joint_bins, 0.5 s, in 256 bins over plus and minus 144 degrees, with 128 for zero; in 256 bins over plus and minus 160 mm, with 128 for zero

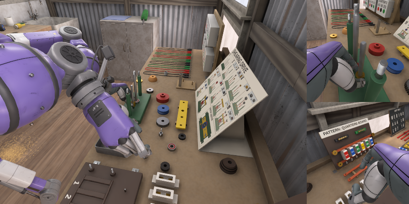R joints 141 36 -106 108 -121 95 -27, 603 -156 238, 54 18 -82, 31 -95 0, 25, tips 16 19 106, 16 74 108, 6 44 74, -10 40 66. L joints 114 54 -108 120 30 -91 163, 548 250 58, 55 -15 -82, -26 -96 0, 7, tips 16 -33 124, 15 -63 125, 6 -45 63, -10 -43 56. Torso joints 403. Base. Camera 606 -421 529, 5 82 -58, 100 -6 0

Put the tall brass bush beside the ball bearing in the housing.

128 128 128 128 128 128 128 66 128 128 128 128 128 128 128 128 128 128 128 128 127 128 128 127 127 129 129 0 128 128 128 128 128 128 128 128 128 128 128 128 128 128 128 128
